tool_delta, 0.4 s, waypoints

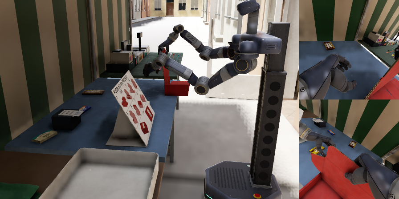R 103 340 2021, 1 97 -26, -100 -1 -7, 0, tips 16 42 124, 18 54 125, 3 51 125, -13 47 120, -27 49 109. L 17 421 1888, 25 64 73, 95 1 -33, 44, tips 16 -17 124, 21 -76 125, 4 -76 125, -13 -76 122, -27 -79 110. Base. Camera 1398, 0 31 95, 100 1 0

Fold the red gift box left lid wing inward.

R499507499500500500500t500527487i502481491m501495497r501496498l500501500 L497495496502500498501t500500500i500500500m500500500r500501501l500500500 B500500500
